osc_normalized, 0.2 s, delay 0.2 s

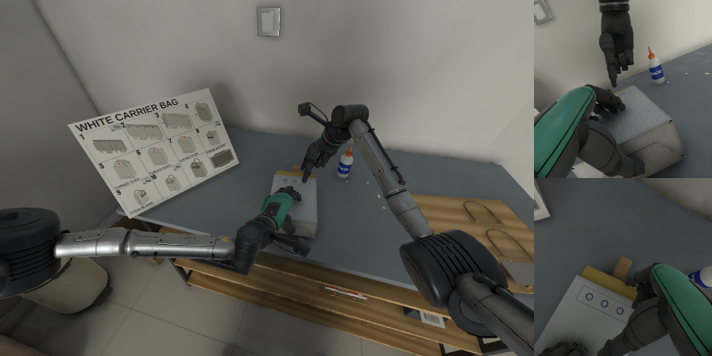R 630 -117 111, -31 37 -87, 92 -13 -38, 70, tips 15 -12 123, 16 102 125, 6 44 74, -9 40 66, -21 39 59. L 508 -79 63, 38 -44 -82, -85 19 -49, 78, tips 15 0 124, 21 -91 126, 5 -95 125, -12 -95 121, -27 -89 109. Base. Head 0 34. Camera 155 0 526, 73 0 -68, 0 -100 0

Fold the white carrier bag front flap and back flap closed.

[0.007, -0.001, -0.117, 0.000, 0.000, 0.000, -0.45, 0.000, 0.000, 0.000, 0.000, 0.000, 0.000, 0.000, 0.000, 0.000, 0.000, 0.000, 0.000, 0.000, 0.000, 0.000, 0.000, 0.000, 0.000, 0.000, 0.000, 0.000, -0.58, 0.000, 0.000, 0.000, 0.000, 0.000, 0.000, 0.000, 0.000, 0.000, 0.000, 0.000, 0.000, 0.000, 0.000, 0.000, 0.000, 0.000, 0.000, 0.000, 0.000]
